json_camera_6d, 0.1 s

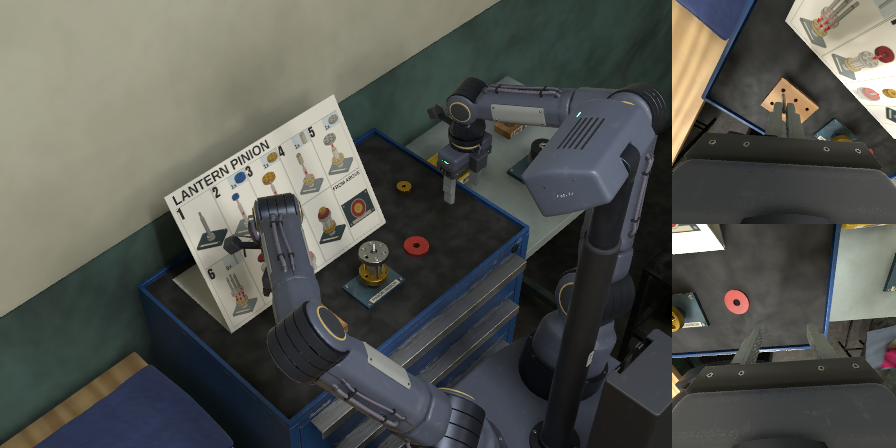R 254 -73 1981, 3 69 72, 72 -52 47, 65. L -89 140 1795, 4 69 72, 20 -71 67, 6. Base. Camera 1504, -3 -69 -72
{"right": {"position": [0.254, -0.073, 1.981], "rotation": [-0.695, -0.502, 0.516, 0.719, -0.515, 0.467], "gripper": 0.065}, "left": {"position": [-0.089, 0.140, 1.795], "rotation": [-0.978, -0.122, 0.168, 0.204, -0.710, 0.674], "gripper": 0.006}, "base": [0.000, 0.000, 0.000]}

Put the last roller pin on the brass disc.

{"right": {"position": [0.253, -0.073, 1.981], "rotation": [-0.695, -0.502, 0.516, 0.719, -0.515, 0.467], "gripper": 0.065}, "left": {"position": [-0.077, 0.103, 1.773], "rotation": [-0.992, -0.059, 0.109, 0.118, -0.718, 0.686], "gripper": 0.000}, "base": [0.000, 0.000, 0.000]}
